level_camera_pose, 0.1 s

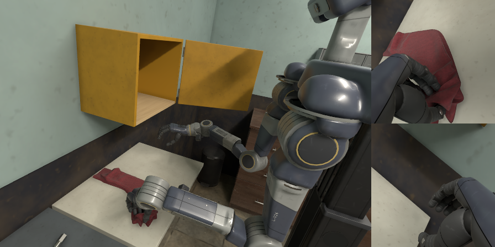R -46 517 978, -60 80 2, -80 -60 2, 44, tips 15 17 124, 21 76 125, 4 76 125, -13 77 121, -27 79 109. L -66 571 531, -2 100 4, 39 5 -92, 22, tips 15 -25 125, 21 -61 126, 4 -62 125, -13 -59 122, -28 -62 109. Base. Camera 1428, 5 38 92, 99 -14 0
R489629494440580502420440502044t500500500i500500500m500500500r500500500l500500500 L483643383498600504539505408022t500500500i500500500m500500500r500500500l500500500 B500500500

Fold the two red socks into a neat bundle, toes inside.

R488629494440580502420440502044t500499500 L483644383499600504539504408012t500494500i500507500m500504501r500506500l501505500
